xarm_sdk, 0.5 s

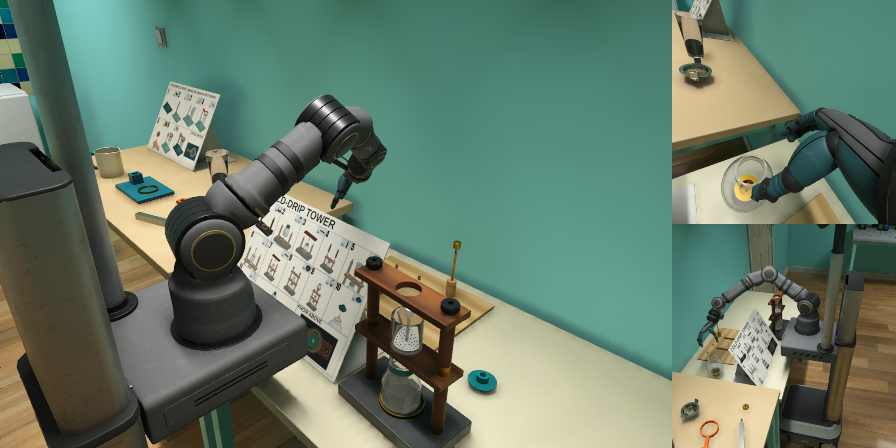R 551 252 212, -31 33 -89, 79 61 -5, 70, tips 13 -2 105, 18 81 106, 4 80 105. Base. Camera -220 -625 708, 59 68 -44, 75 -66 -1
arm.set_servo_cartesian([551.5, 252.3, 212.3, -177.0, -26.6, 126.3])
arm.set_gripper_position(738)
arm.move_thumb(12.9, -2.2, 104.7)
arm.move_index(17.5, 80.7, 105.6)
arm.move_middle(3.8, 80.2, 105.5)
base.move(0.0, 0.0, 0.0)

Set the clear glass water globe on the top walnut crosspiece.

arm.set_servo_cartesian([550.4, 266.4, 170.3, -179.8, -23.1, 135.4])
arm.set_gripper_position(737)
arm.move_thumb(12.1, -2.4, 104.5)
arm.move_index(17.4, 80.1, 105.5)
arm.move_middle(3.8, 80.4, 105.5)
